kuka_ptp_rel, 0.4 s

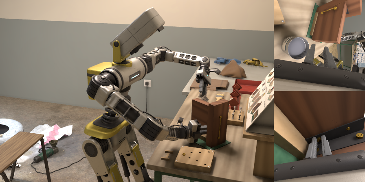R joints 63 5 -115 85 -49 -49 -137, 454 181 889, 66 75 -5, 16 -8 98, 13. L joints 98 102 -104 97 138 -78 -24, 336 405 1007, 21 -74 -64, -29 -67 68, 24. Torso joints 426. Base. Camera 880 -1400 1667, -45 83 -33, 88 47 0

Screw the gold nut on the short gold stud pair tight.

R: PTP_REL {A1 -1.79, A2 5.31, A3 10.60, A4 4.01, A5 14.75, A6 16.10, A7 19.74}
R: GRIP(8.2)
